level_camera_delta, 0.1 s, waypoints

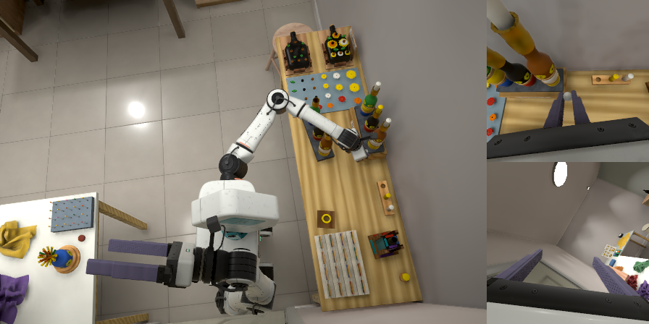R -330 671 62, -97 -24 8, -20 91 36, 128. L 379 1521 568, 45 89 11, 24 0 -97, 19. Base. Camera 1694, -10 94 33, 99 10 0

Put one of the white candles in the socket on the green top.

R501500500 L454468553500500501481 B500500500
